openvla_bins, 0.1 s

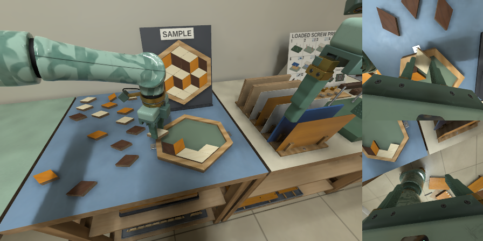R 239 -15 224, 0 73 68, 100 -5 5, 110. L -81 35 480, -2 74 67, 32 -63 71, 37. Base. Camera 421, 0 -73 -68

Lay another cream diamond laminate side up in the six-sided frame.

128 128 128 128 128 128 255 139 130 129 128 128 127 63 128 128 128
